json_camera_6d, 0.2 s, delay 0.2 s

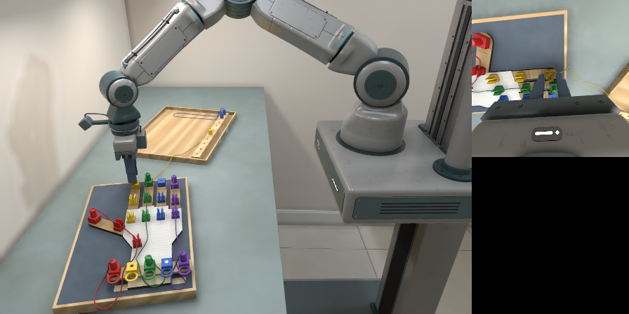R -259 43 943, 0 87 50, -16 -49 86, 23. Base. Camera 569, -1 -87 -49
{"arm": {"position": [-0.259, 0.043, 0.943], "rotation": [-0.988, 0.078, -0.137, -0.157, -0.489, 0.858], "gripper": 0.023}, "base": [0.000, 0.000, 0.000]}

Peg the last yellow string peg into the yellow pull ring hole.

{"arm": {"position": [-0.241, -0.004, 0.957], "rotation": [-0.991, 0.073, -0.110, -0.132, -0.492, 0.861], "gripper": 0.023}, "base": [0.000, 0.000, 0.000]}
